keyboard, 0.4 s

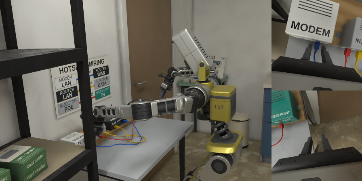R 165 526 1991, -39 89 23, 50 0 87, 31. L -285 611 1408, -39 89 23, 50 0 87, 31. Base. Camera 1476, -1 23 97, 100 5 0

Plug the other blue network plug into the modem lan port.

L> d38 r51 s22 i2 j4 z10
